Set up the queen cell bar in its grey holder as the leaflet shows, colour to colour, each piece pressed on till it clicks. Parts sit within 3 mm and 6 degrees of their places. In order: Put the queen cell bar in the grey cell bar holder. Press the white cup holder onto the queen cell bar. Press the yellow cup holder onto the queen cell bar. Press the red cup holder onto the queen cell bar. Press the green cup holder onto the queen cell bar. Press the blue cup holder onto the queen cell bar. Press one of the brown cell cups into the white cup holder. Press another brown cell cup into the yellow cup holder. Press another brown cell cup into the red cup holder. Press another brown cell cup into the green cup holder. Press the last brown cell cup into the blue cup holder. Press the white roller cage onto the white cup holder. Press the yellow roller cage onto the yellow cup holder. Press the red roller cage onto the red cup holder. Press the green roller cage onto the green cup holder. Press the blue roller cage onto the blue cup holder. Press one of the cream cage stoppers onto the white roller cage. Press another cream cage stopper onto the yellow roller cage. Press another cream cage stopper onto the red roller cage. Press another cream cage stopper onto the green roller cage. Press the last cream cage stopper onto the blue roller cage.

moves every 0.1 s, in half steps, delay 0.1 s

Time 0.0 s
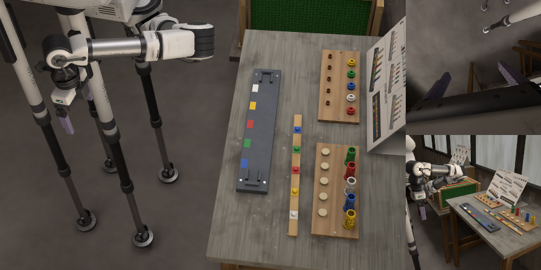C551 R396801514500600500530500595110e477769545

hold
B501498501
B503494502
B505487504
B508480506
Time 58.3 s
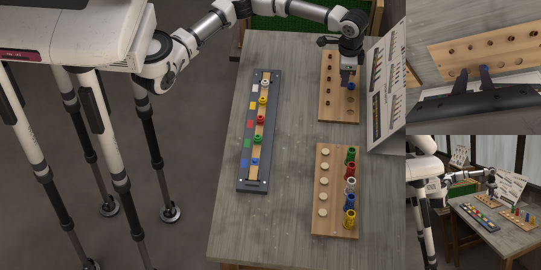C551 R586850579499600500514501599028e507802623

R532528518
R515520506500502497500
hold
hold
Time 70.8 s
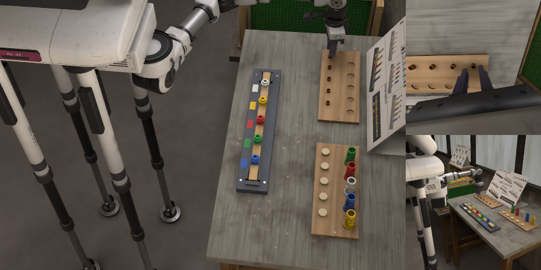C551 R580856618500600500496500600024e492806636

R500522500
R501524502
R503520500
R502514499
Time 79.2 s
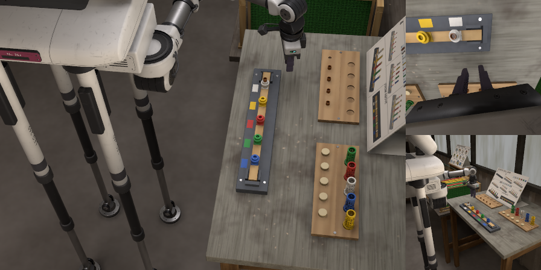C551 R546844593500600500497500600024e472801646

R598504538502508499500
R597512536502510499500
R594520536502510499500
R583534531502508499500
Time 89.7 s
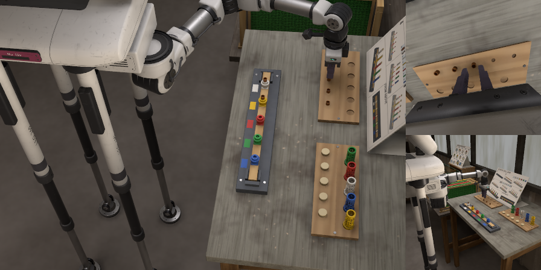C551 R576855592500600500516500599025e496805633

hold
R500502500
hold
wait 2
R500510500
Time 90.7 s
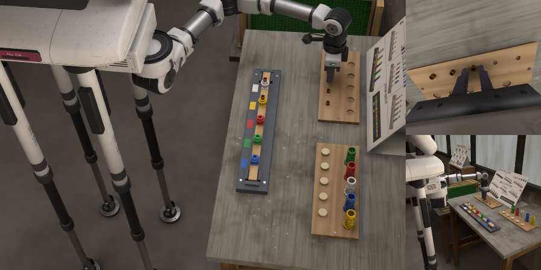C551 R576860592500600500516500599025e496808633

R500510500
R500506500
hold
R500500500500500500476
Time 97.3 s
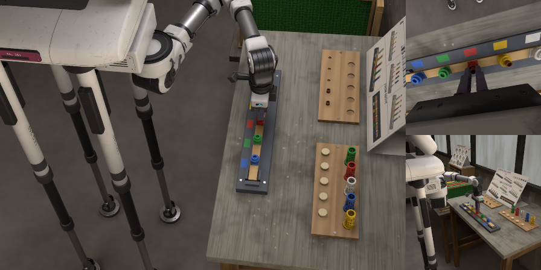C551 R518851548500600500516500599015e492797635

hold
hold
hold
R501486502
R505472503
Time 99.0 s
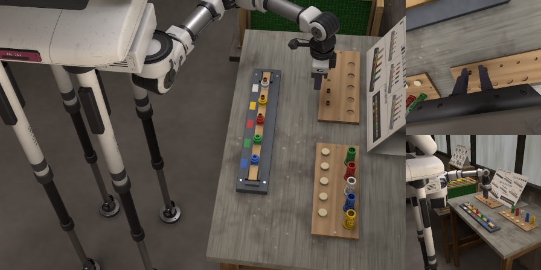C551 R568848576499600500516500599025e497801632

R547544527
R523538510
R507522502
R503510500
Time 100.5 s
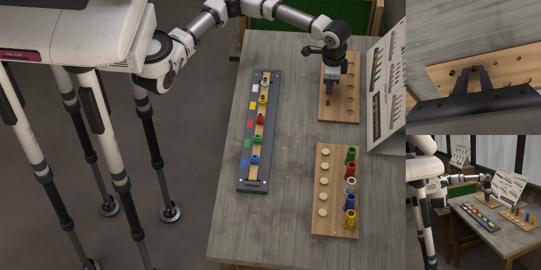C551 R574860580500600500516500599025e500807631

R500506500
hold
hold
R500500500500500500476
hold
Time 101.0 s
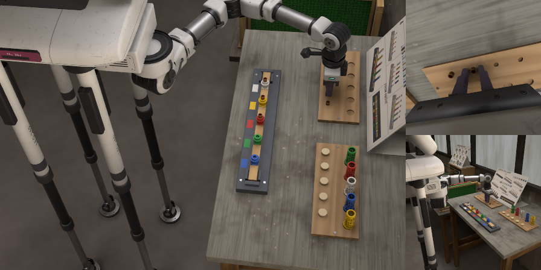C551 R574861580500600500516500599025e500808631

hold
hold
hold
hold
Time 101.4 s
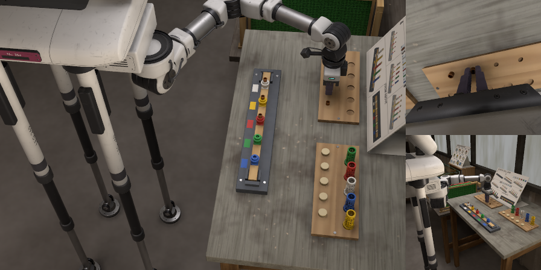C551 R574861580500600500516500599012e500808631

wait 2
R500484500
R498464497
R487440487
R472430474
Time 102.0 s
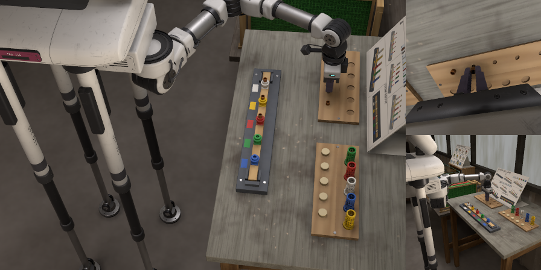C551 R574857579500600500516500599012e499806631

R451434457
R433450441
R423468431
R419482426
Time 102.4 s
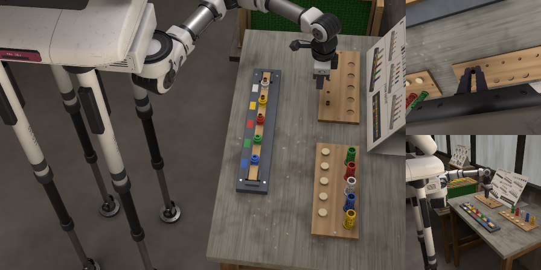C551 R560844567501600501516499599012e497798631

R418492425
R416498426
R416500426
R417500423
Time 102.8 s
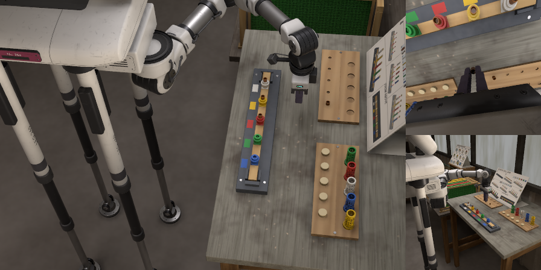C551 R545843554501600501516499599012e498796631

R417502423
R418504425
R422506429
R428508434
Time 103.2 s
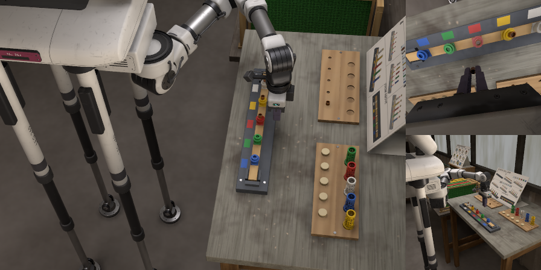C551 R528843539501600501516499599012e502793626

R447510452
R467512470
R485510487
R495506494
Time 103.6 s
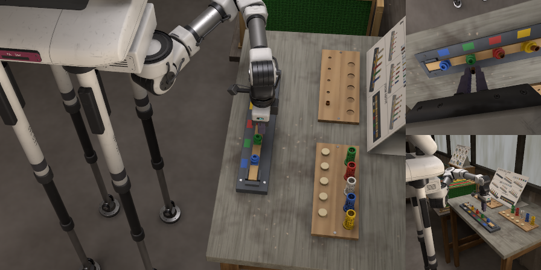C551 R517845530500600501516499599012e507791620

R499502498
hold
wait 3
R494504499
R488508501
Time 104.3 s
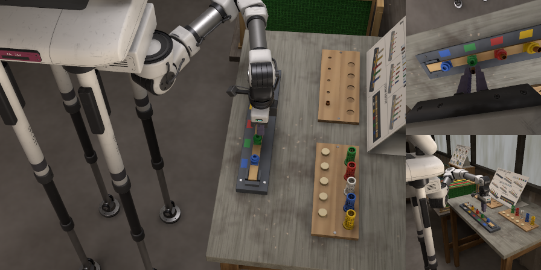C551 R517846530500600500516500599012e508791619

R488510501
R491510502
R496512501
R498514501
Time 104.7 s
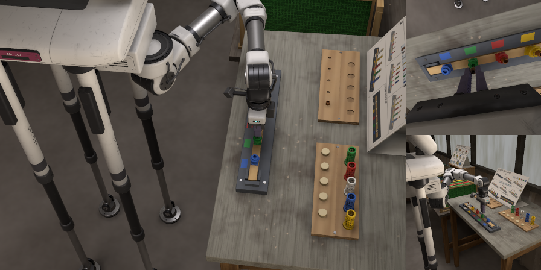C551 R515848530500600500516500599012e508792620

R500514500
R500514500
R500512500
R500512500
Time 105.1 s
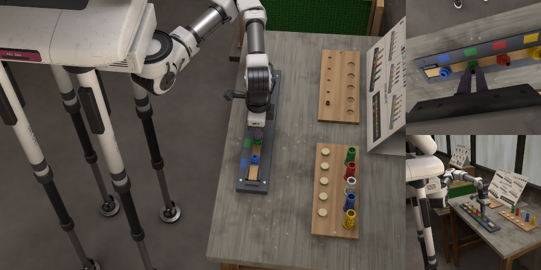C551 R515851530500600500516500599012e508793620

R500514500
R500518500
R500520500
hold
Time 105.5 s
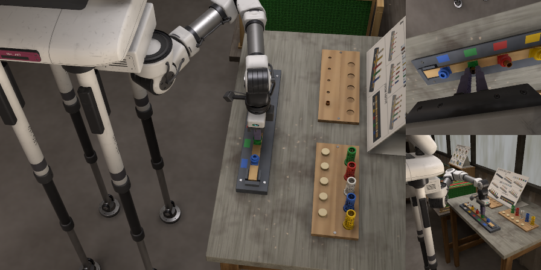C551 R515851530501600500516500599012e508794620

hold
R500508500
R500500500
R500496500
R500494500
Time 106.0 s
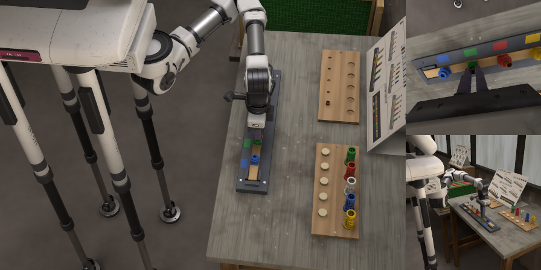C551 R515851530500600500516500599012e508794620

R500494500
R500496500
hold
hold
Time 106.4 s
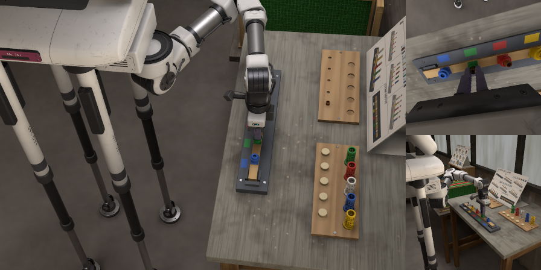C551 R515851530500600500516500599012e508793620

hold
R500504500
R500508500500500500513
hold
hold
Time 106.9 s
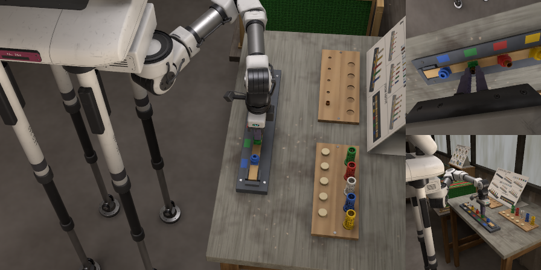C551 R515851530500600500516500599012e508794620

hold
hold
hold
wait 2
R500488500
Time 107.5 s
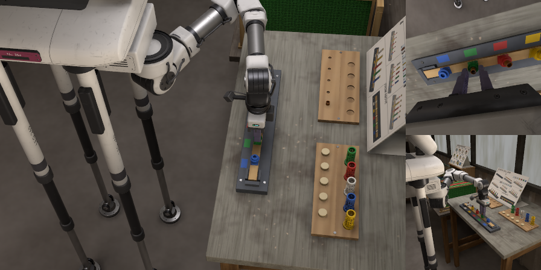C551 R515851530500600500516500599025e508794620

R504476502
R521472514
R539476528
R560482542
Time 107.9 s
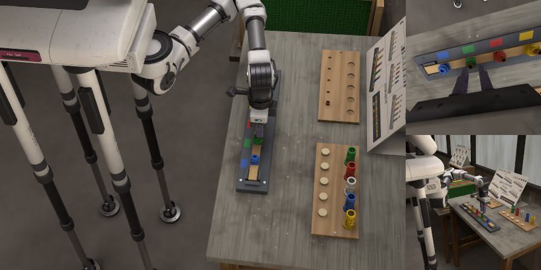C551 R519846533500600500516500599025e506792622

R577488549
R584494556
R586496557
R586498557
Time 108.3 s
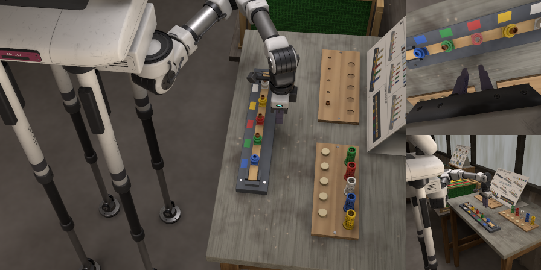C551 R534845542500600500516500599025e503794626

R587500556
R587504556
R586506557
R586512557
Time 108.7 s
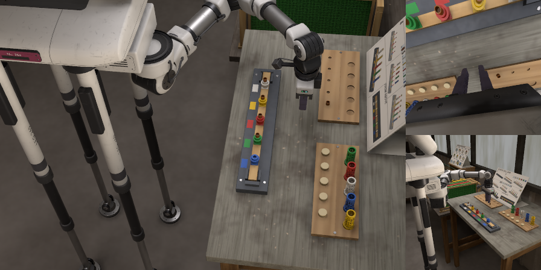C551 R552845554500600500516500599025e501797628

R583520554
R573534547
R560544537
R538542523
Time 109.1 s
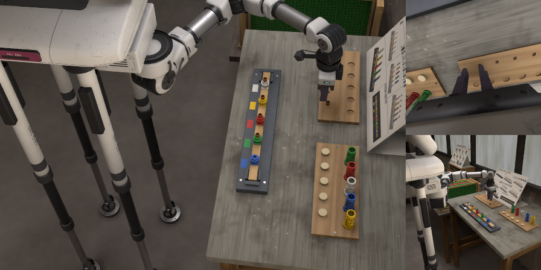C551 R568850565499600500516500599025e503800627

R517532509
R504520502
hold
R500502500
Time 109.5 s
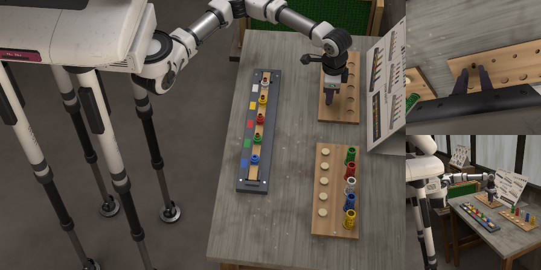C551 R572856567500600500516500599025e504804626

hold
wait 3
R500510500
R500522500
R500524500
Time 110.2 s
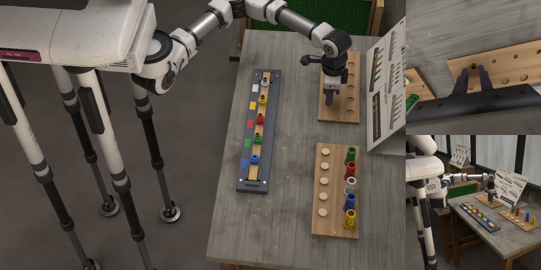C551 R572857567500600500516500599025e504804626

R500520500
R500514500
R500510500
R500506500
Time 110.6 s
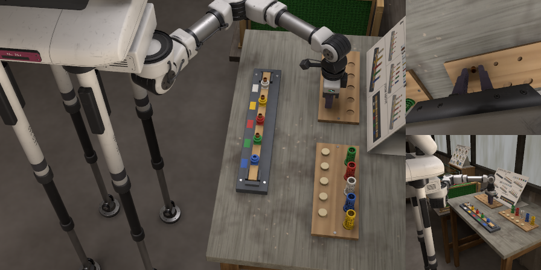C551 R572861567500600500516500599025e504806626

hold
hold
R500498500500500500476
hold
hold
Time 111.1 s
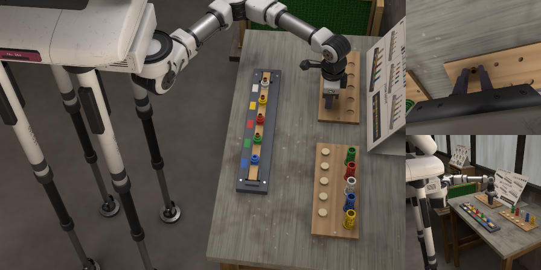C551 R572861567500600500516500599025e504807626

hold
hold
hold
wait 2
R500486500
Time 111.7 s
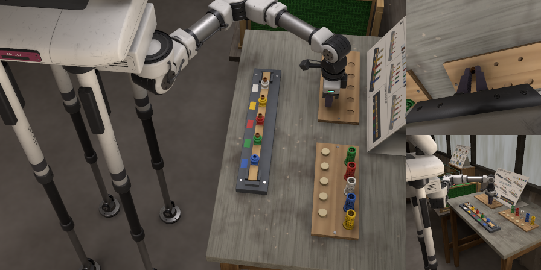C551 R572861567500600500516500599012e504807626

R499470498
R490446490
R478432479
R461434460
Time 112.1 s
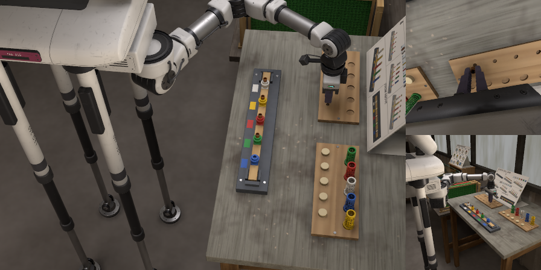C551 R571853566500600500516500599012e504803626

R444446445
R433464433
R429478429
R426490426
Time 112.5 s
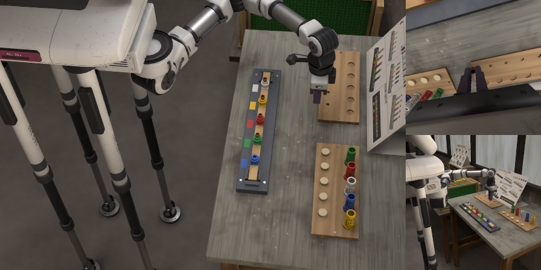C551 R558843554501600500516499599012e504797625

R425494427
R425498427
R425500427
R426500426
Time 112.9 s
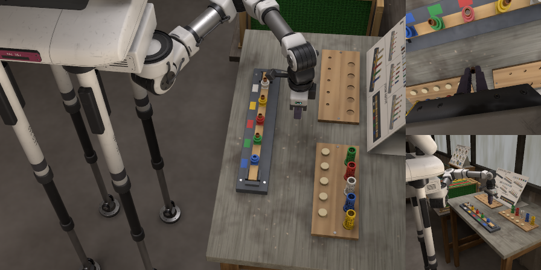C551 R543842538501600500516499599012e507794622

R426500426
R425502427
R426504428
R431506432
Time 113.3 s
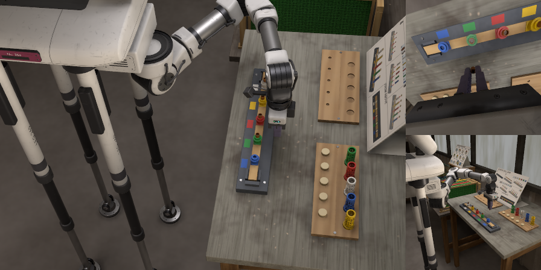C551 R527843523501600501516499599012e513791613

R439508438
R455510456
R472512474
R486510488
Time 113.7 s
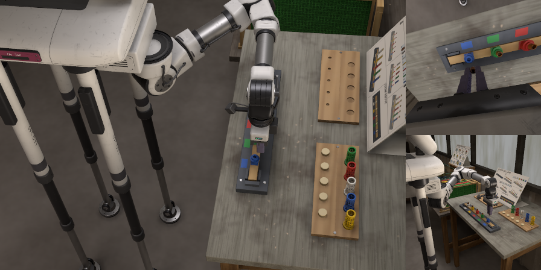C551 R515844512500600500516500599012e519788603

R495504494
hold
hold
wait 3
R494504502
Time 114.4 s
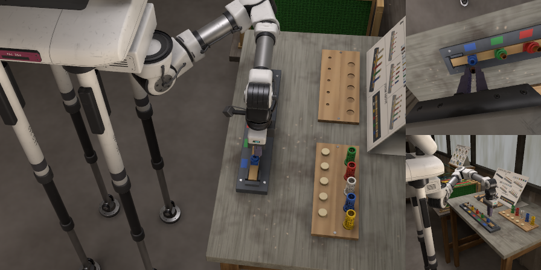C551 R514845511500600500516500599012e520788601

R488508504
R488512504
R491512502
R496514501
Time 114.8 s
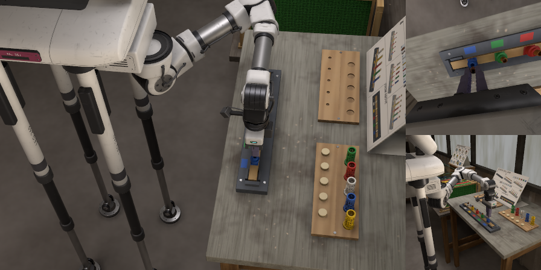C551 R512847512500600500516500599012e519789602

R499514498
R500514500
R500512500
R500512500
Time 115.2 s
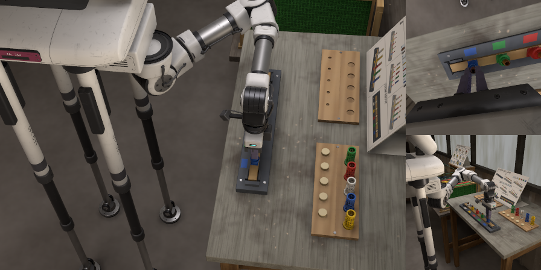C551 R512850512500600500516500599012e520790601

R500514500
R500516500
R500520500
hold
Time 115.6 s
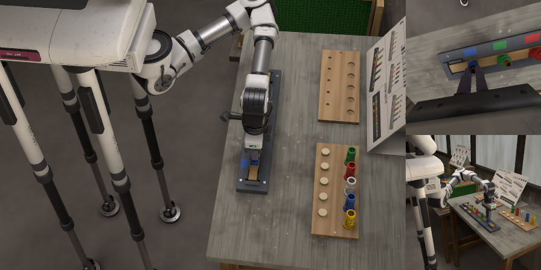C551 R512851511501600500516500599012e520791601

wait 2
R500508500
R500500500
R500496500
R500494500
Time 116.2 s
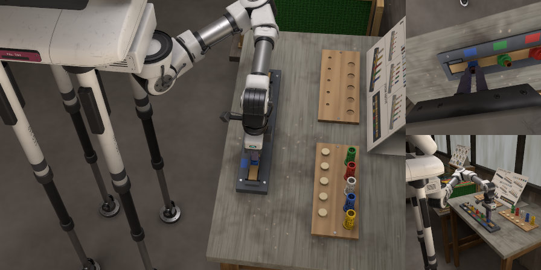C551 R512851511500600500516500599012e520791601

R498494501
hold
hold
hold
